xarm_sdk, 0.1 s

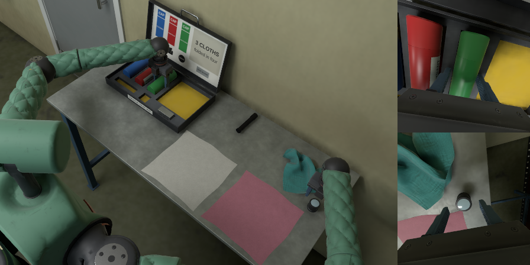R 786 -524 66, 0 0 -100, 0 -100 0, 70. L 868 362 42, 0 0 -100, 1 -100 0, 60. Base. Camera -34 -569 1317, 49 37 -79, 64 -77 3
right.set_servo_cartesian([785.5, -523.7, 66.4, -179.8, 0.0, 0.1])
right.set_gripper_position(539)
left.set_servo_cartesian([868.4, 362.2, 41.8, -179.9, 0.0, 0.5])
left.set_gripper_position(465)
base.move(0.0, 0.0, 0.0)

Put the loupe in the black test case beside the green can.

right.set_servo_cartesian([784.7, -523.2, 50.2, -179.8, -0.5, -0.4])
left.set_servo_cartesian([868.3, 362.2, 41.4, -179.9, 0.0, 0.5])
left.set_gripper_position(511)
base.move(0.1, 0.0, 0.0)
